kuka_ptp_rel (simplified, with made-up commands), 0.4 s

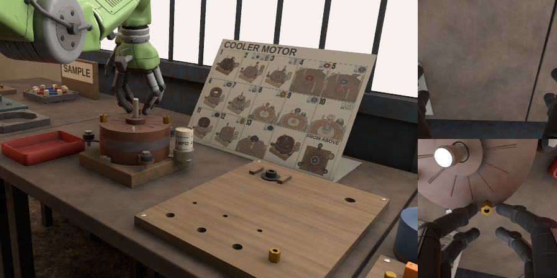R joints -43 0 52 58 43 -123 -48, 449 142 101, 13 12 -98, -69 72 0, 22, tips 19 -19 147, 18 19 146, -18 18 147, -18 -19 146. L joints 20 -1 68 41 129 136 37, 522 358 125, 0 0 -100, -31 95 0, 126, tips 19 86 139, 18 -86 139, -18 -86 139, -18 86 139. Torso joints 716. Base. Camera 81 -681 307, 54 79 -30, 83 -55 6

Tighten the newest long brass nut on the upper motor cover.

R: PTP_REL {A1 -0.03, A2 0.38, A3 -0.92, A4 0.86, A5 0.31, A6 -0.52, A7 0.35}
R: GRIP(6.6)
R: SET_thumb({thumb_x 0.0, thumb_y 7.1, thumb_z 0.0})
R: SET_index({index_x 0.0, index_y -7.3, index_z 0.3})
R: SET_middle({middle_x 0.0, middle_y -6.6, middle_z 0.0})
R: SET_ring({ring_x 0.0, ring_y 7.1, ring_z 0.0})
